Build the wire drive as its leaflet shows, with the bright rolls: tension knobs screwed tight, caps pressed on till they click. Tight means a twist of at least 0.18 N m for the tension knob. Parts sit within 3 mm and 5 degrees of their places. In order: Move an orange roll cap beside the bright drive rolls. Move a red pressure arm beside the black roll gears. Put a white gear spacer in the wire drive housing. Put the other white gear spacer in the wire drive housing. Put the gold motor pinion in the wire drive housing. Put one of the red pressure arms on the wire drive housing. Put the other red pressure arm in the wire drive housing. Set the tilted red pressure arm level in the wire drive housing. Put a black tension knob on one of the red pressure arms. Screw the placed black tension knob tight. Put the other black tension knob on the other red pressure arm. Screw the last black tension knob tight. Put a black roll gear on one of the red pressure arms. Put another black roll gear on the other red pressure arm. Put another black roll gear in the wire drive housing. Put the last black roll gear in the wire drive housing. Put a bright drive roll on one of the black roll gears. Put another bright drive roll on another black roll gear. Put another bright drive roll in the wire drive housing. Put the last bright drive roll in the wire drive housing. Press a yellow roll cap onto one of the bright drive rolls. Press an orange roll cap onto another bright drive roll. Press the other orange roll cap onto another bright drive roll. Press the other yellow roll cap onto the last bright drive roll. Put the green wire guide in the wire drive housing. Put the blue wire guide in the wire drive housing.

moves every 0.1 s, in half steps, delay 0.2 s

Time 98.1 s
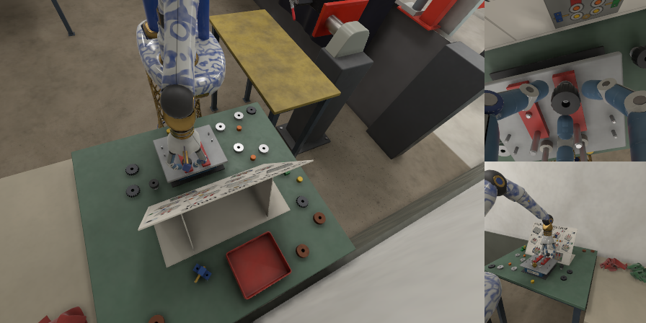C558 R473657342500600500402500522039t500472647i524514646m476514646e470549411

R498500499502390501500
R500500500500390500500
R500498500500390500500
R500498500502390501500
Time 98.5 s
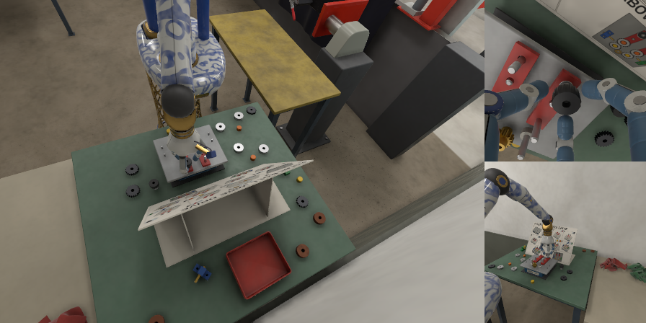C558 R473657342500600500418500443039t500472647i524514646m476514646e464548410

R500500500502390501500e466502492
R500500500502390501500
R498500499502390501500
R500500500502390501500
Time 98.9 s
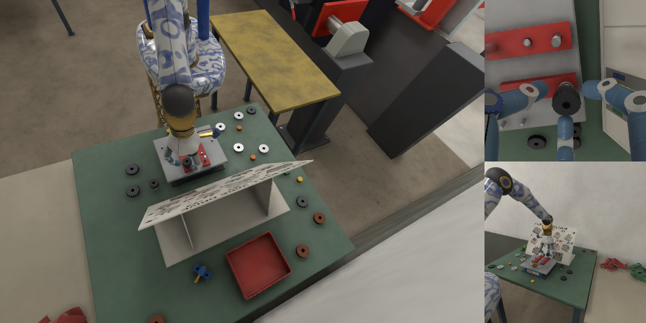C558 R473657342500600500487500401039t500472647i524514646m476514646e457548409

R500500500502390501500
R500500500502390501500
R500500500500390500500
R500498500500390500500
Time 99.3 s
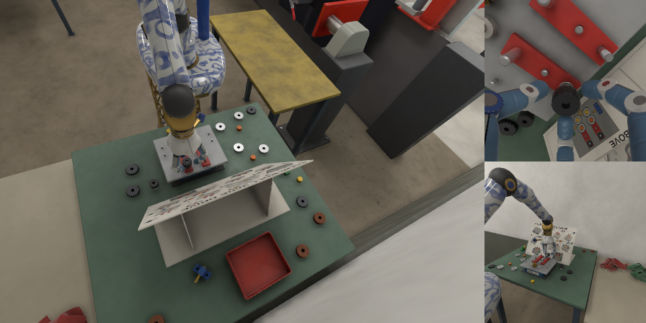C558 R473657342500600500564500423039t500472647i524514646m476514646e451549407

R500498500501390503500
R500500500501390503500e468512491
R500502500502390501500
R498500499502390501500
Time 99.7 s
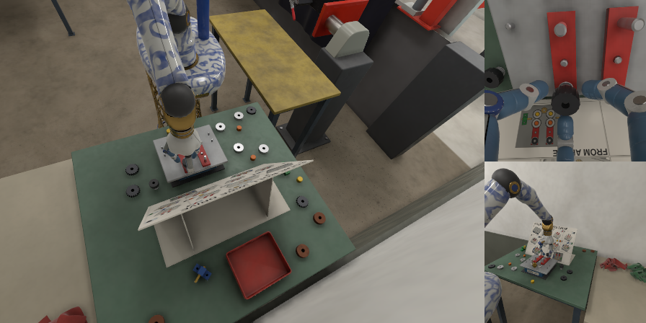C558 R473657342500600500600500495039t500472647i524514646m476514646e445550406

R500500500502390501500
R500500500502390501500
R500500500502398501500
R500498500499436502500
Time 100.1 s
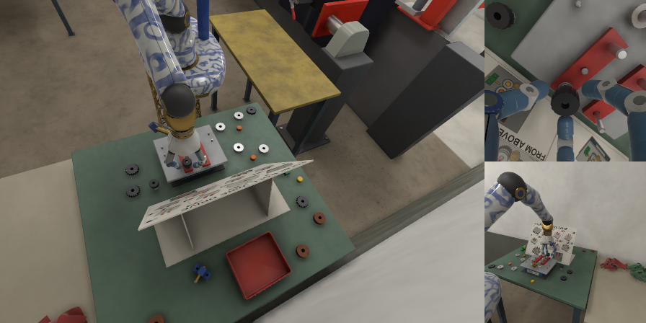C558 R473657342500600500563500577039t500472647i524514646m476514646e437554403

R500500500
R500500500500498500500
Rt500503500i498499500m501499500
Rt500505500i493496500m506496500
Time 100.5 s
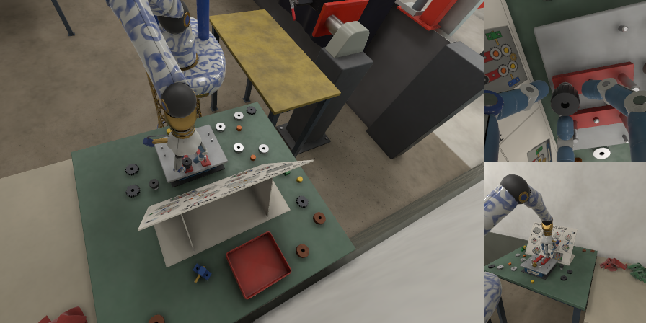C558 R473657342500600500529500596039t500472647i524514646m476514646e435554403

Rt500505500i492495500m508495500
Rt500505500i496498500m503498500
Rt500505500i496498500m504498500
Rt500502499i497499499m503499499
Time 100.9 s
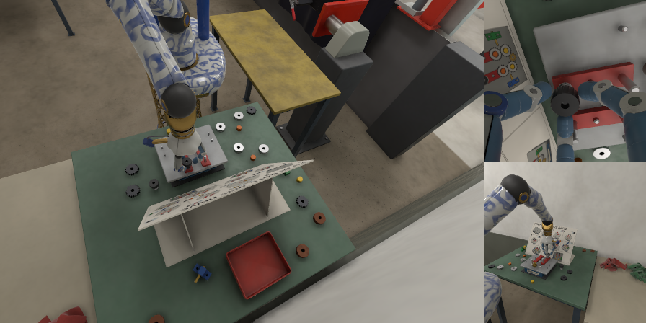C558 R473657342500600500530500595028t500477647i518510647m481511646e435555403

Rt500505497i491495496m509495496
Rt500510495i485491492m515491492
R500500500500508500500t500511495i484491491m516491492
R500498500500546500500t500511495
R500498500498586499500
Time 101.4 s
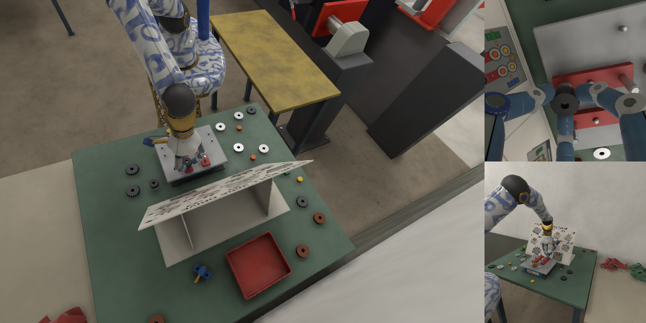C558 R473657342500600500531500595024t500480646i517509646m482510646e435555403

R500498500498606499500
R499498502498610499500m514491492
R499498502498610499500
R499498502498610499500e523490509
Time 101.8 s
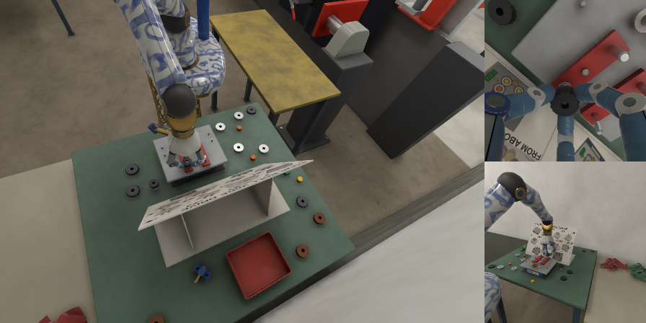C558 R473657342500600500581500559024t500480646i517509646m483511646e439552404

R500498500498610499500
R498496499499610497500
R499496502498610499500
R499496502498610499500
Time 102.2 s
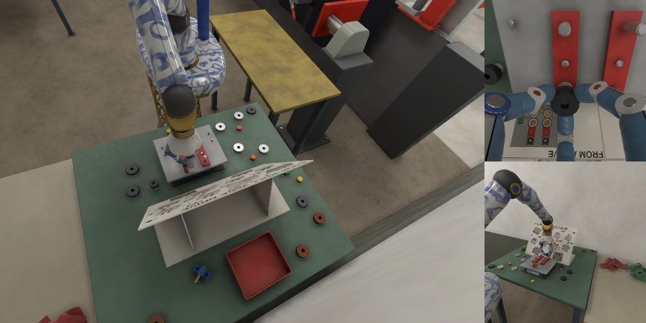C558 R473657342500600500598500480024t500480646i517509646m483510646e445550406

R499496502498612499500
R499496502498612499500
R499496502498610499500i484493492m514489492
R499496502499610497500
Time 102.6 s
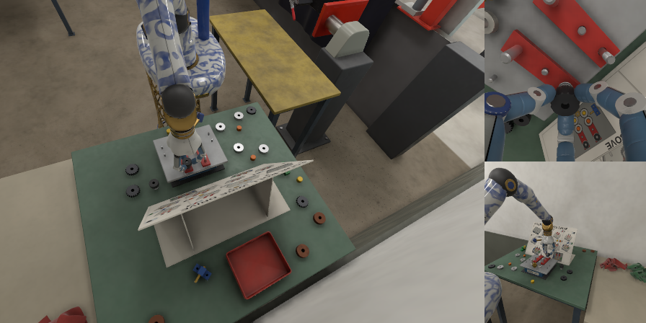C558 R473657342500600500551500414024t500480646i517509646m483511646e452549407

R499496502499610497500
R499496502500610500500
R499496502500610500500
R499496502498610499500
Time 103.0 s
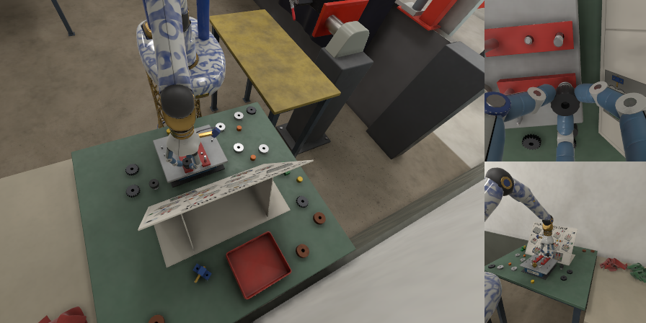C558 R473657342500600500462500407024t500480646i517510646m483510646e459548409

R498496503498610499500
R500496504500610500500
R501496503500610500500
R501496503500610500500
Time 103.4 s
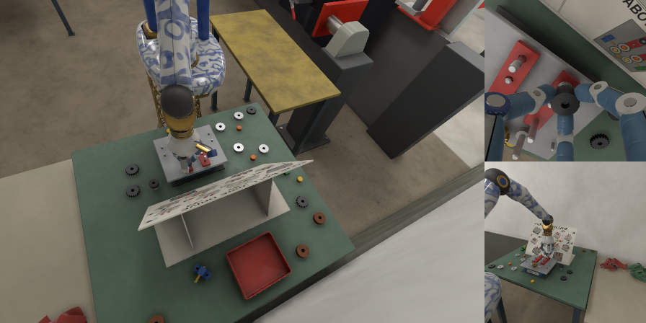C558 R473657342500600500406500465024t500480646i517509646m483510646e465548410

R500496504500610500500
R500496504500610500500e522502506
R500498504498610499500
R501498503499602497500t500508497i487495494m511493495
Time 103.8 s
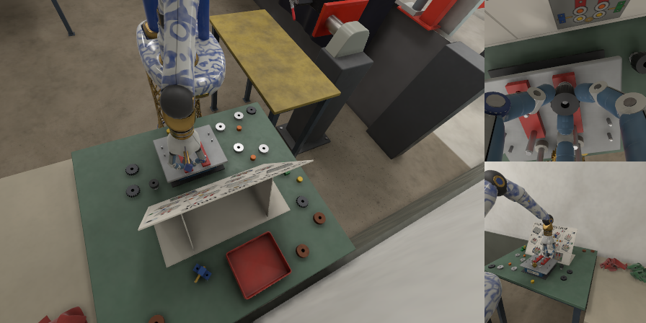C558 R473657342500600500411500545024t500480646i517509646m483510646e471549411

R502496504501564498500t500503499i496498498m504498498
R502496504502524501500t500499500i501500500m499500500
R501498503i501501500m499500500
Rt500499500i501502500m498501500
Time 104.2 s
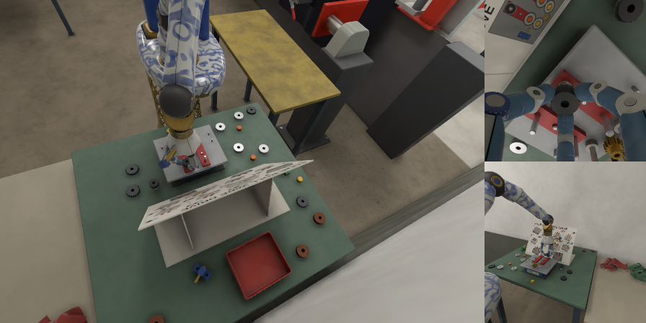C558 R473657342500600500444500583026t500478646i519509647m483511646e475550412

Rt500498500m498501500
Rt500496500i504503500m495503500
Rt500495500i504503500
Rt500497500m496502500
R500500500500492500500
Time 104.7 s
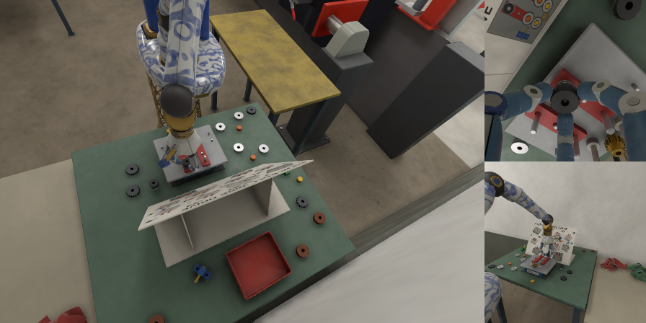C558 R473657342500600500443500582031t500476646i521511647m480512646e475550412

R500500500500454500500
R500498500500414500500
R498498499500394500500
R498500499499390502500
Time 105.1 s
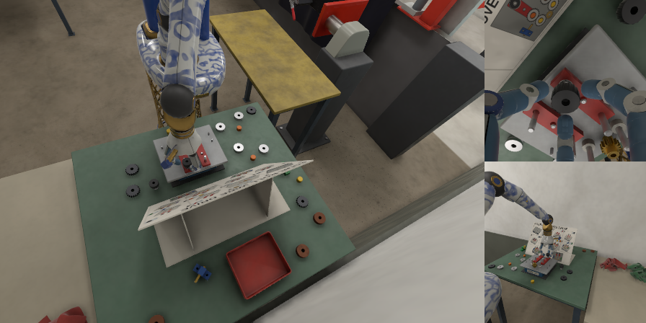C558 R473657342500600500432500573039t500473646i524513647m476514646e474550411

R500500500499390502500
R500498500502390501500
R497498501502390501500
R498500499500390500500
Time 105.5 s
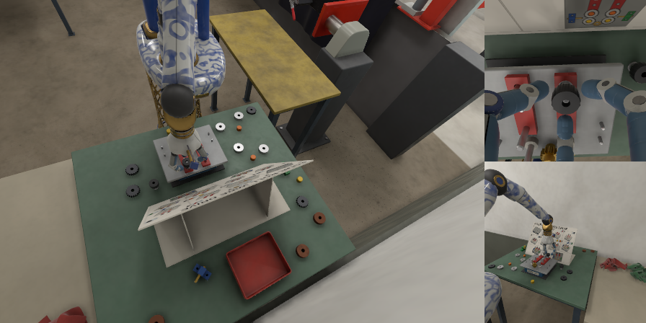C558 R473657342500600500400500501039t500473646i524513647m476514646e468548411

R500500500500390500500
R500500500502390501500
R500500500502390501500
R500500500502390501500e465500493
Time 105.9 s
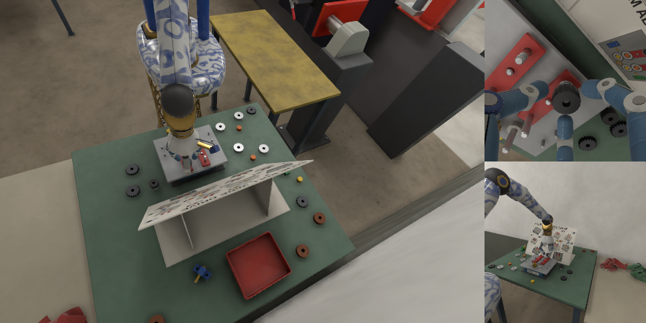C558 R473657342500600500431500427039t500473646i524513647m476514646e462548410

R500500500502390501500
R498500499502390501500
R500500500500390500500
R500500500500390500500
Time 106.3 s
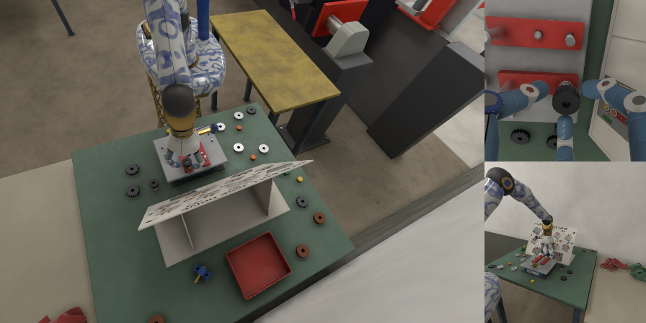C558 R473657342500600500507500400039t500473646i524513647m476514646e455548408

R500500500501390503500
R500500500501390503500
R500500500502390501500
R500500500502390501500
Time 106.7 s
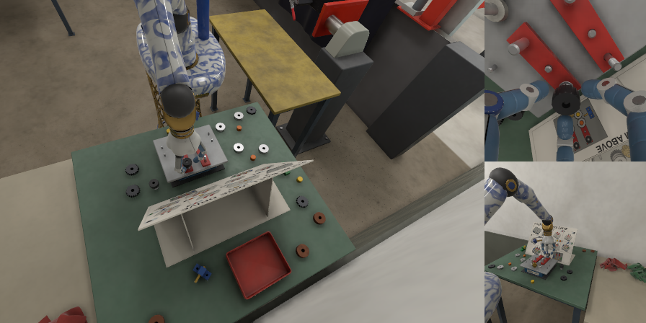C558 R473657342500600500578500438039t500473646i524513647m476514646e450549407

R500500500502390501500
R500500500502390501500e466512492
R500500500501390503500
R498500499501390503500
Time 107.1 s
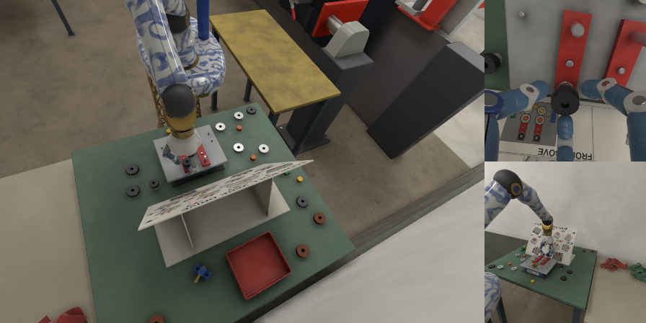C558 R473657342500600500599500516039t500473646i524513647m476514646e444551405

R500500500502390501500
R500502500502398501500
R500500500502438501500
R499500502500478500500
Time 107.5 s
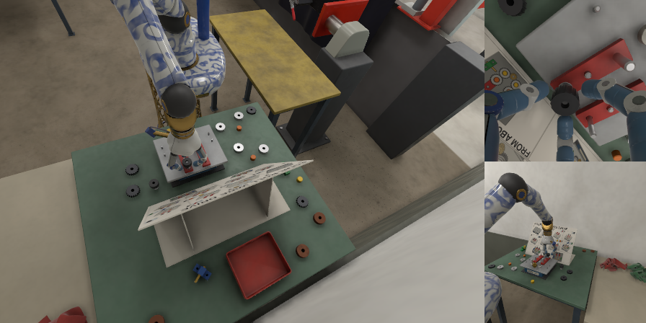C558 R473657342500600500555500583039t500473646i524513647m476514646e437554403

hold
Rt500502500i497499500m502499500
Rt500505500i495498500m507496500
Rm508495500
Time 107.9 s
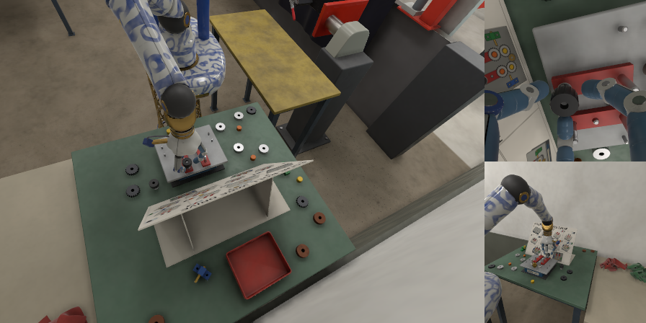C558 R473657342500600500530500596039t500473646i524513647m476514646e435555403

Rt500505500i495497500m504498500
Rt500505500i495497500m500501500
R500500500t500501500i499499499m502499499
Rt500503498i495497497m508495497
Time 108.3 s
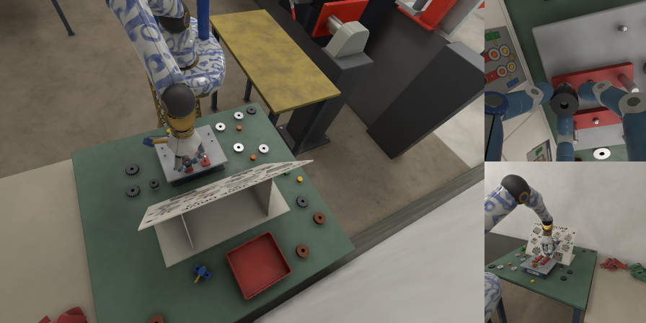C558 R473657342500600500530500595028t500478647i519511647m481511647e435554403

Rt500507497i491495495m513492495
R500500500500506500500t500508496i490494495m513492494
R500498500500546500500m512493494
R500498500498588499500
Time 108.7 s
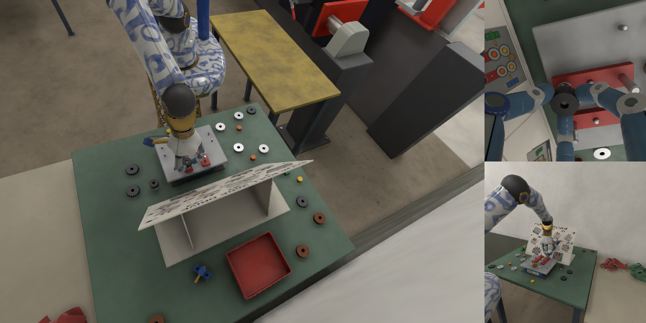C558 R473657342500600500531500595025t500479646i517510646m482510646e435555403

R500498500498606499500t500508497i489495495e524488507
R497498501498610499500t500510496i487495494m513491493
R497498501498610499500t500511495i485494493m514490492
R499498502498610499500t500511495i485493492m515489491
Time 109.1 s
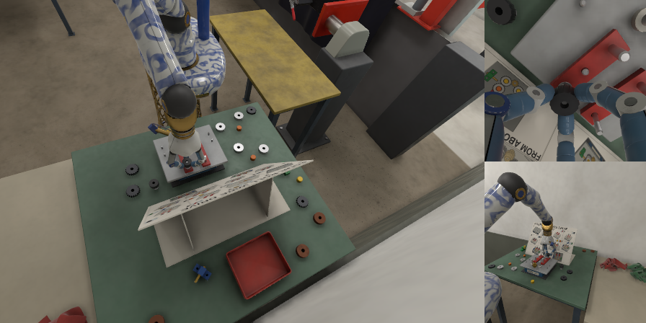C558 R473657342500600500581500559024t500479646i518509646m483511646e439553404

R499498502499610497500
R499496502499610497500
R499496502498610499500
R499496502498610499500
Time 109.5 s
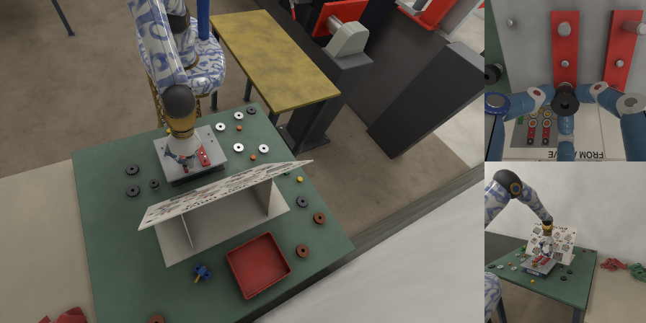C558 R473658342501600500595499470024t500480646i517510646m483511646e447550406

R499496502498610499500
R499496502501610498500
R499496502501610498500
R499496502498610499500
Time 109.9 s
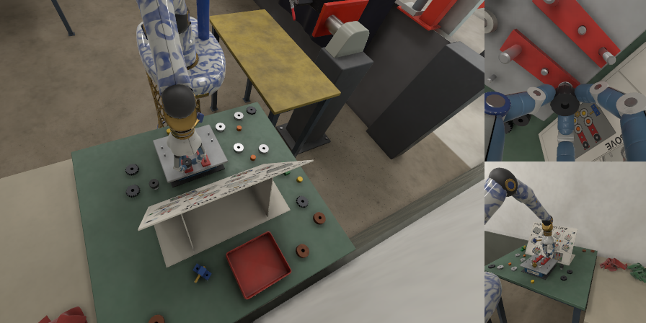C558 R473658342500600500552500414024t500480646i517510646m483511646e452549407

R499496502498612499500
R499496502498612499500i484494492m515488491
R501496503500610500500
R501496503500610500500
